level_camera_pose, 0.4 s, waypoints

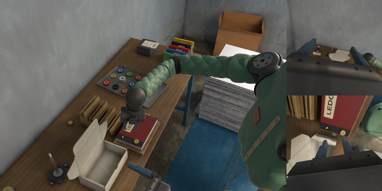R -69 958 780, -13 99 1, 99 13 3, 44. L -68 609 307, -85 7 53, 52 -12 85, 110. Base. Camera 1116, -1 69 72, 100 1 0
R483739445487599501599513503044 L483652327415507553552488585110 B500500500

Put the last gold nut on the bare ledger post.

R470726450471596500590527535044
